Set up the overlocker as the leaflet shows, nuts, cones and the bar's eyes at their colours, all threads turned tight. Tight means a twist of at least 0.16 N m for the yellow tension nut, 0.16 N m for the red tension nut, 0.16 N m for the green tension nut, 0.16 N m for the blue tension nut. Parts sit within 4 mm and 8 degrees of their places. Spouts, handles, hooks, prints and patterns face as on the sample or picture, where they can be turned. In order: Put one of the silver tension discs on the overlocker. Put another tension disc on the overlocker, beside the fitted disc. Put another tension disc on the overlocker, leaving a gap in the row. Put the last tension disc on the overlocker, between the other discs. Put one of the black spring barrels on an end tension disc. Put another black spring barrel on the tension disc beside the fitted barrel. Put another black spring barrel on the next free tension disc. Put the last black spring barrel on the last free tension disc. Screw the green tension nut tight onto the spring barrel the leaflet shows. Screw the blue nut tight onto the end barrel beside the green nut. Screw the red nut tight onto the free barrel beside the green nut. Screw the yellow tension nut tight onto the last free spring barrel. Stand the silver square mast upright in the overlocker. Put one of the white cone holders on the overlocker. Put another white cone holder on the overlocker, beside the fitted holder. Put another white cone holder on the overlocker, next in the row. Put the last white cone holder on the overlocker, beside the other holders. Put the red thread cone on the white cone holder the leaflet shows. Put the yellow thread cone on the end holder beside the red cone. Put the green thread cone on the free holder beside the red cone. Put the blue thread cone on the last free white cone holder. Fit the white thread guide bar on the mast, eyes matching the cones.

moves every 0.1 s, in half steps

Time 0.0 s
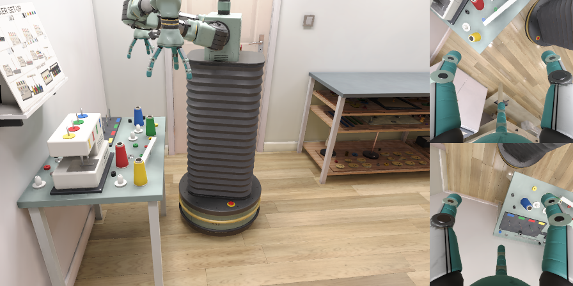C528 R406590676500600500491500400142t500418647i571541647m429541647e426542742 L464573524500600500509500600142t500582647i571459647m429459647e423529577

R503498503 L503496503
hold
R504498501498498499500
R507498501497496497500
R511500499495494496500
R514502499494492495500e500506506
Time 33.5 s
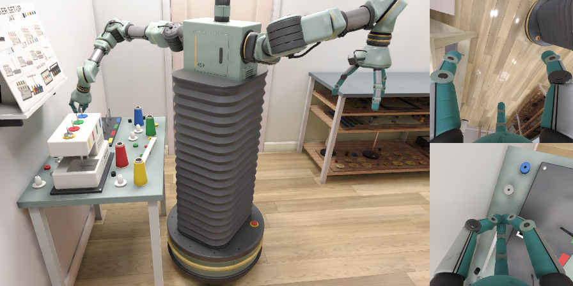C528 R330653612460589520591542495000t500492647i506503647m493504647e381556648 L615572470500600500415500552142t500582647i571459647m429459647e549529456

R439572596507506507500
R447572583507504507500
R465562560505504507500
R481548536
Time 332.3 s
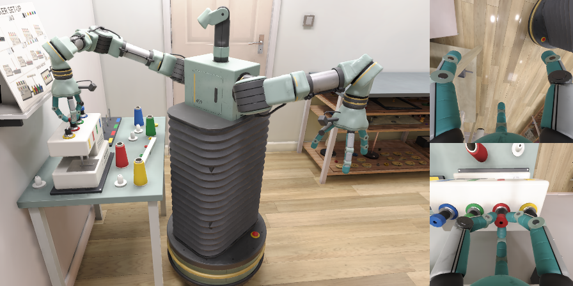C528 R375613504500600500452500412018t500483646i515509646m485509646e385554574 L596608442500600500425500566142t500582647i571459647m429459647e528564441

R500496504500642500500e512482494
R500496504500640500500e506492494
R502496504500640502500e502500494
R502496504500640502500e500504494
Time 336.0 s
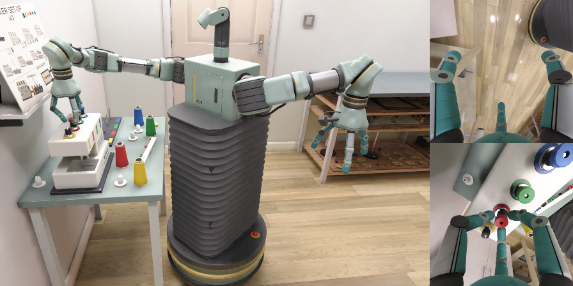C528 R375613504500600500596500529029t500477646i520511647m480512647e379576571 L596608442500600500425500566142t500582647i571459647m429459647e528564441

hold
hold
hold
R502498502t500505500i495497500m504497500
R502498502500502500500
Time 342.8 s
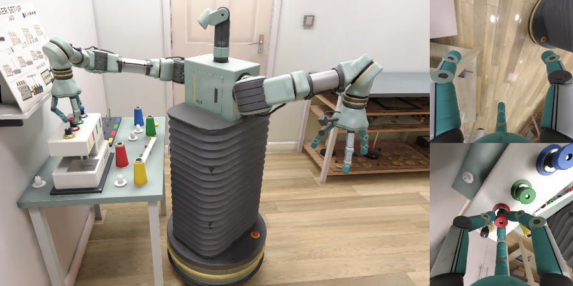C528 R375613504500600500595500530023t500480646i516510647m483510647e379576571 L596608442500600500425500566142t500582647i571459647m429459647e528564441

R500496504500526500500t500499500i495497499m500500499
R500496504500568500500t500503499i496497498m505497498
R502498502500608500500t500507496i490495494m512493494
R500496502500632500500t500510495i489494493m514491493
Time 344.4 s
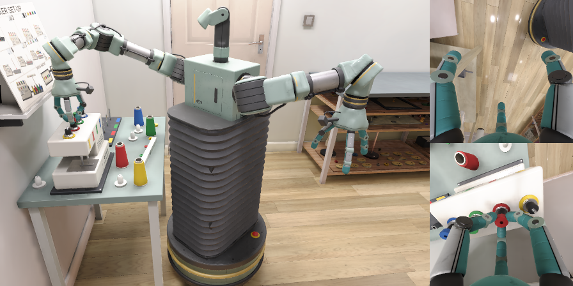C528 R375613504500600500428500430019t500482646i515508646m485509646e386552574 L596608442500600500425500566142t500582647i571459647m429459647e528564441

R500496504500642500500e502498494
R500496504500642500500e500504494
R502496504500642500500e502500494
R502496504500640500500
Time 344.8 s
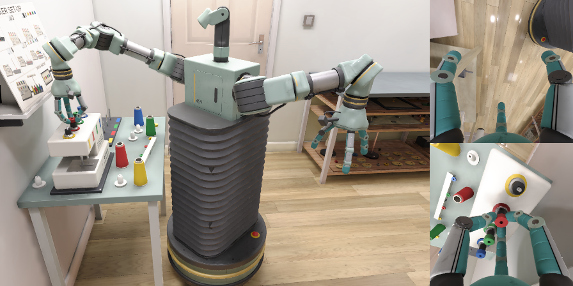C528 R375613504500600500400500503019t500482646i515508646m485509646e386551574 L596608442500600500425500566142t500582647i571459647m429459647e528564441

R502496504500618502500
R502496504500574502500t500512494i482492490
hold
R500496504500510500500t500511495i484493492m513492493
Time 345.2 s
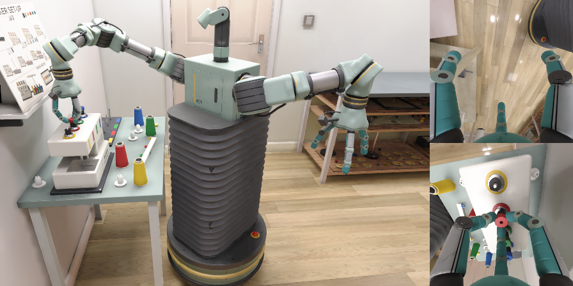C528 R375613504500600500415500552019t500482646i515508646m485509646e388548574 L596608442500600500425500566142t500582647i571459647m429459647e528564441

Rt500512494i483492490m515491491
hold
Rt500509496i487494494m512493494
R502496504498498500500t500503499i495498498m504498498
R502496504498490500500t500499500i501500500m499500500
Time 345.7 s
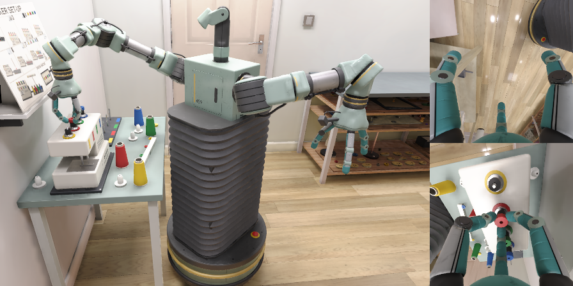C528 R375613504500600500415500553020t500481646i516509647m485509647e388548574 L596608442500600500425500566142t500582647i571459647m429459647e528564441

R502496504500454500500t500498500i502501500m498501500
R500498504500410500500t500497500i503502500m497501500
R500498502500378500500t500497500m497502500
R500498502500364500500t500498500
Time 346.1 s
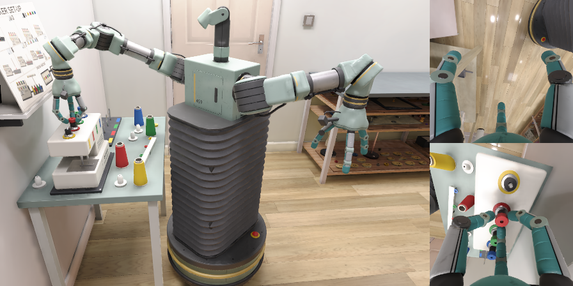C528 R375613504500600500400500508027t500478647i519511647m482510647e386551574 L596608442500600500425500566142t500582647i571459647m429459647e528564441

R500498502500360500500
R500498502500358500500i501500500
R500498504500358500500
R500498502500358500500t500499500i501501500
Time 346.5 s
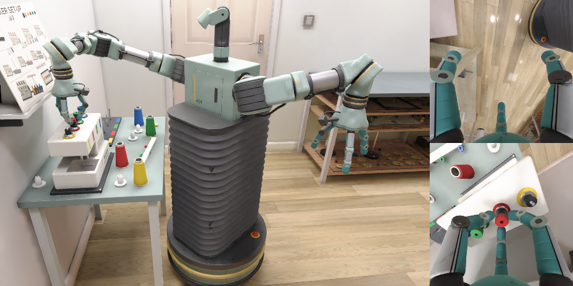C528 R375613504500600500425500434028t500478646i519511647m481511647e383559575 L596608442500600500425500566142t500582647i571459647m429459647e528564441

R500498502500358500500m499500500
R500498502500358500500
R500498504500360500500
R502498504500360500500
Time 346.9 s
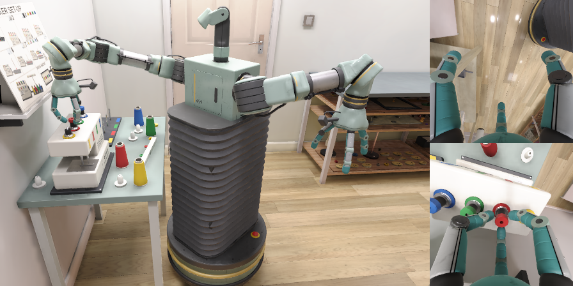C528 R375613504500600500495500400030t500477646i520512647m480511647e381566574 L596608442500600500425500566142t500582647i571459647m429459647e528564441

R502498504500360500500e492552484
R502498502500358500500
R500498502500358500500
R500498502500358500500
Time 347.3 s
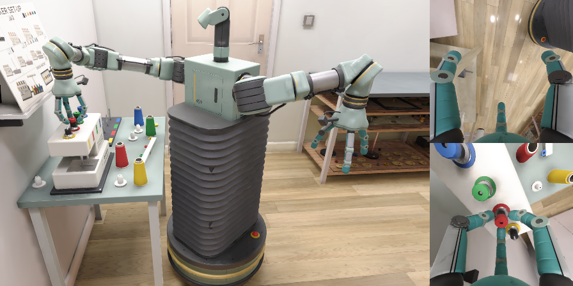C528 R375613504500600500569500427030t500477646i520512647m480511647e379573572 L596608442500600500425500566142t500582647i571459647m429459647e528564441

R500498502500358502500e500522486
R502498502500358502500e502508492
R502498502500358500500e502500496
R502498504500366500500e502498496
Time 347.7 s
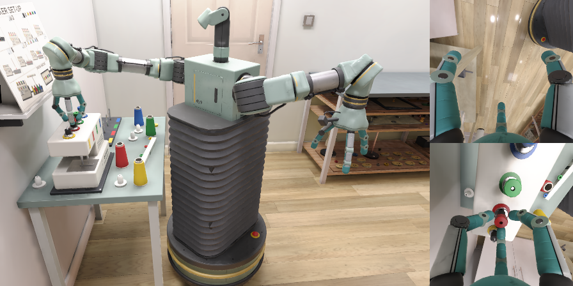C528 R375613504500600500600500499030t500477646i520512647m480511647e379576571 L596608442500600500425500566142t500582647i571459647m429459647e528564441

R500498502500404500500
R500498502500446500500
hold
hold
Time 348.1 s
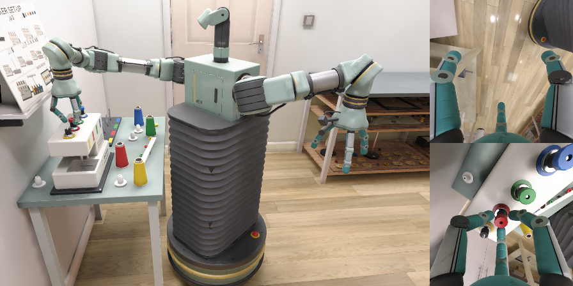C528 R375613504500600500595500531030t500477646i520512647m480511647e379576571 L596608442500600500425500566142t500582647i571459647m429459647e528564441

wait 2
R500496504498502500500t500505500i495497499m505497499
R500496504498504500500
Rt500505500i495497500m505497500
R500498502500512500500i496498500m500501500
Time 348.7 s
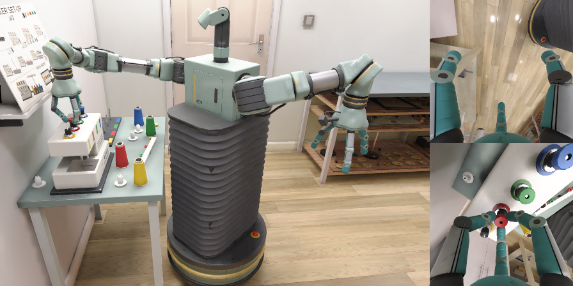C528 R375613504500600500595500530022t500481647i516509646m483510647e379576571 L596608442500600500425500566142t500582647i571459647m429459647e528564441

R500498502500546500500t500501500i500499500m501500500
R502498502500590500500t500506498i494496497m507496497
R502498504500622500500t500509496i489494494m512492494
R500498504500636500500t500506497i492497496m508494496
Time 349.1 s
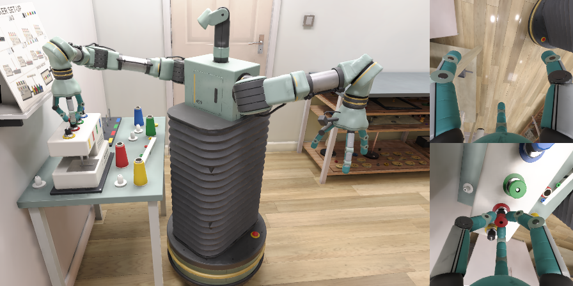C528 R375613504500600500600500492020t500481647i515508646m484509647e380572572 L596608442500600500425500566142t500582647i571459647m429459647e528564441

R500498504500640500500t500507497i491496496m509495496
R500498504500642500500t500508496i490495495m510494495
R500498504500642500500t500510496i488494494m512493494
R500498504500640500500t500511495i487493493m514492493
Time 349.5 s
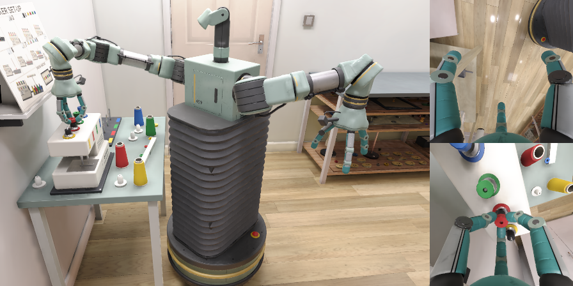C528 R375613504500600500564500423019t500482646i515509646m484509646e381564574 L596608442500600500425500566142t500582647i571459647m429459647e528564441

R500498504500640500500t500512495i485492492m515491492
R502498504500640500500i485491491m516491491
R502496502498642500500
R502496502498642500500i484490491
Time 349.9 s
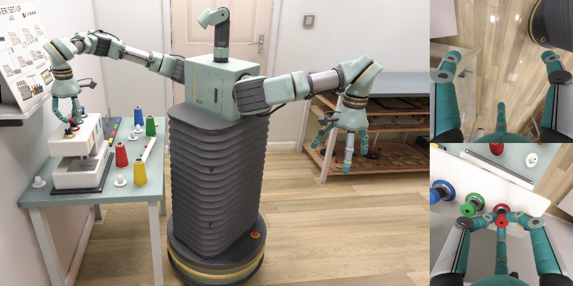C528 R375613504500600500490500401019t500483646i515509646m484509646e384557574 L596608442500600500425500566142t500582647i571459647m429459647e528564441

R500496502500642500500
R500498504500642500500e514472492
R500498504500642500500e510482492
R500498504500640500500e504494496
